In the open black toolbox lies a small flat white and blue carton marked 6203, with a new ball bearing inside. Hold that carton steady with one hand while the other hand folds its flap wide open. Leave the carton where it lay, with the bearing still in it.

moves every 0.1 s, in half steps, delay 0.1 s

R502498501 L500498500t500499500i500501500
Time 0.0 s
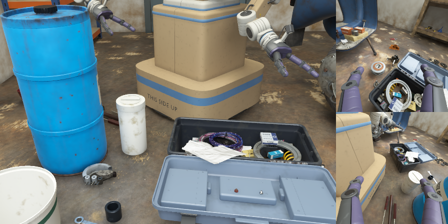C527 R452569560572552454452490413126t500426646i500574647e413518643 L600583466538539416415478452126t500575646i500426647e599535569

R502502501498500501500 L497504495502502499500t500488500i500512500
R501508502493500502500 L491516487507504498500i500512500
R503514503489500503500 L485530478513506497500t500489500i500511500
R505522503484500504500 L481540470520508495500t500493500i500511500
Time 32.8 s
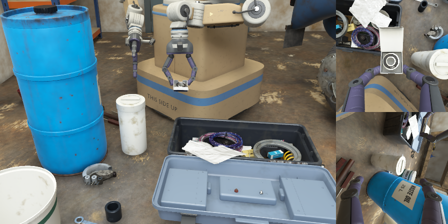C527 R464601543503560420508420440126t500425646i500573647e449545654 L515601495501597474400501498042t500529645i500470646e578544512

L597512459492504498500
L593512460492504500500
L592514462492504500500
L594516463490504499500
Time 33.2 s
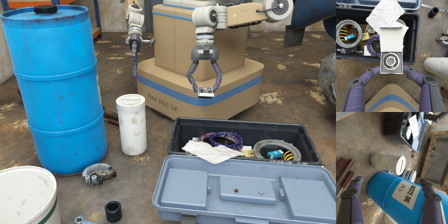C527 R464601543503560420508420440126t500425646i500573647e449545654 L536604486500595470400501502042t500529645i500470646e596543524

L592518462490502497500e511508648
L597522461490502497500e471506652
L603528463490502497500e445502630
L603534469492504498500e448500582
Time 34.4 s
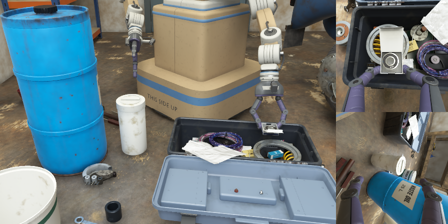C527 R464601543503560420508420440126t500425646i500573647e449545654 L584631469500591458400503507042t500529645i500470646e589545552

L501514502
L499504502
hold
hold
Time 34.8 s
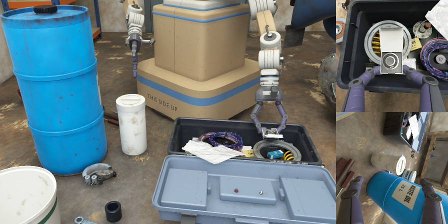C527 R464601543503560420508420440126t500425646i500573647e449545654 L584634469500591458400503507042t500529645i500470646e589546552

hold
hold
L498496499
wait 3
L501506504
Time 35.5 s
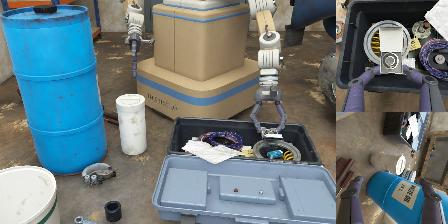C527 R464601543503560420508420440126t500425646i500573647e449545654 L584634469500591458400503507042t500529645i500470646e589546551

L502514507
L501514504
L499510502
L501506502
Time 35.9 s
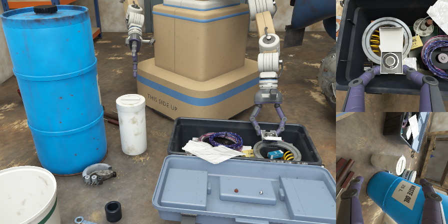C527 R464601543503560420508420440126t500425646i500573647e449545654 L584637470500591458400503507042t500529645i500470646e588546551

L500502500
L500502500
hold
hold
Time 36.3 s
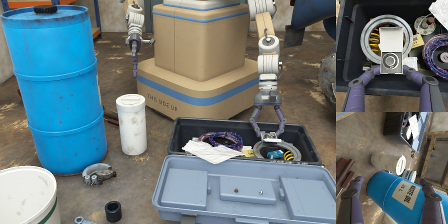C527 R464601543503560420508420440126t500425646i500573647e449545654 L584638470500591458400503507042t500529645i500470646e588546550

hold
Lt500486496i500522493
Lt500500501i500501500
Lt500502500i500498500
Lt500504500i500496500
Lt500507499i500493500
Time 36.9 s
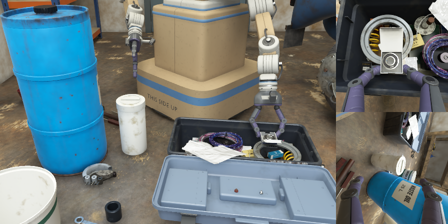C527 R464601543503560420508420440126t500425646i500573647e449545654 L584638470500591458400503507048t500532646i500467647e588546550

Lt500508500i500493500
L500498500t500505500i500496500
hold
L500490500t500504500i500497500
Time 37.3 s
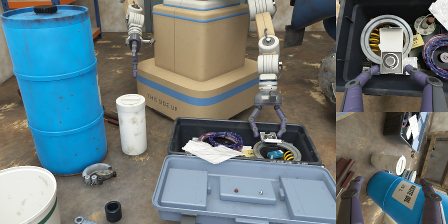C527 R464601543503560420508420440126t500425646i500573647e449545654 L584638470500591458400503507061t500539646i500461647e588546550

L500478500
L500462500i500497500
L501448502e515492522
L502434507e517488529
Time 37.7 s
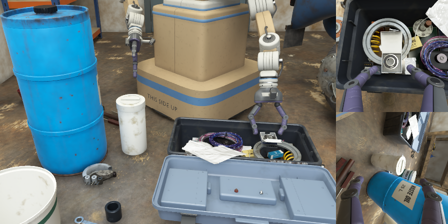C527 R464601543503560420508420440126t500425646i500573647e449545654 L584633470500591458400503507067t500542646i500459647e590545554

L502422515
L503420521
L502426523
L503438519500500500500
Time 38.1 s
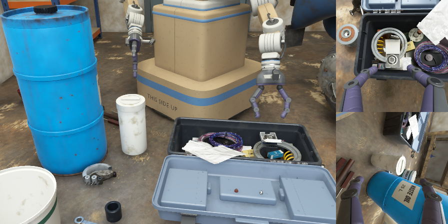C527 R464601543503560420508420440126t500425646i500573647e449545654 L585617473500591458400503507067t500543646i500458647e591542562

L503452513
L502472509
L501488504
L500496500
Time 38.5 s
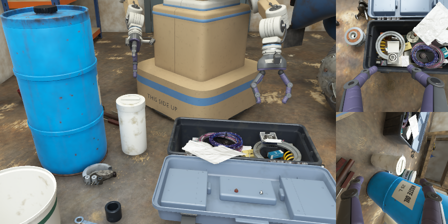C527 R464601543503560420508420440126t500425646i500573647e449545654 L585608476500591458400504507067t500543646i500458647e592541565

hold
hold
hold
hold
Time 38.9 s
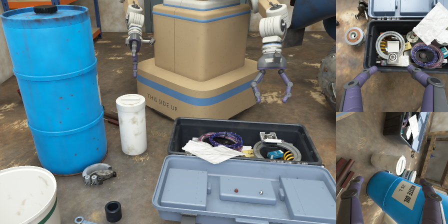C527 R464601543503560420508420440126t500425646i500573647e449545654 L585608476500591458400503507067t500543646i500458647e592541565

hold
hold
hold
hold
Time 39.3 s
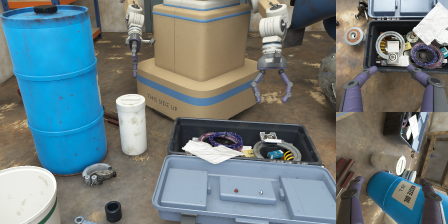C527 R464601543503560420508420440126t500425646i500573647e449545654 L585608476500591458400503507067t500543646i500458647e592541564

hold
hold
hold
hold
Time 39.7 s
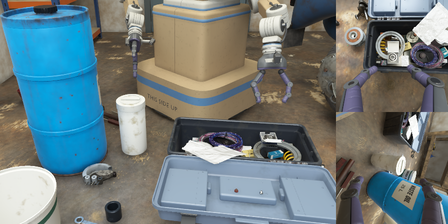C527 R464601543503560420508420440126t500425646i500573647e449545654 L585608476500591458400503507067t500543646i500458647e592541564

done
